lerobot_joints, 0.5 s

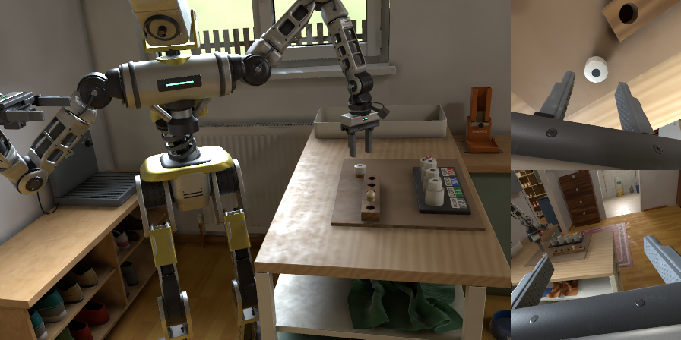R joints 3 45 48 119 -49 88 -33, 314 -299 388, 37 93 -7, 93 -37 -1, 110. L joints 8 134 -73 123 -56 24 -11, 139 517 96, 0 0 -100, 22 -98 0, 50. Torso joints 397. Base. Camera 1417 -118 599, -91 21 -36, 26 96 -9
{"right_j1.pos": 2.9, "right_j2.pos": 45.0, "right_j3.pos": 47.5, "right_j4.pos": 119.4, "right_j5.pos": -48.8, "right_j6.pos": 87.6, "right_j7.pos": -32.9, "right_grip.pos": 100, "left_j1.pos": 7.9, "left_j2.pos": 134.0, "left_j3.pos": -73.1, "left_j4.pos": 123.0, "left_j5.pos": -56.3, "left_j6.pos": 24.2, "left_j7.pos": -11.2, "left_grip.pos": 45, "t1.pos": 397.1, "forward.pos": 0.0, "left.pos": 0.0, "turn_left.pos": 0.0}

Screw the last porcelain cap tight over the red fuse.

{"right_j1.pos": 2.9, "right_j2.pos": 45.0, "right_j3.pos": 47.5, "right_j4.pos": 119.4, "right_j5.pos": -48.8, "right_j6.pos": 87.6, "right_j7.pos": -32.9, "right_grip.pos": 100, "left_j1.pos": 3.7, "left_j2.pos": 132.1, "left_j3.pos": -72.4, "left_j4.pos": 122.7, "left_j5.pos": -56.2, "left_j6.pos": 20.1, "left_j7.pos": -4.7, "left_grip.pos": 45, "t1.pos": 397.1, "forward.pos": 0.0, "left.pos": 0.0, "turn_left.pos": 0.0}
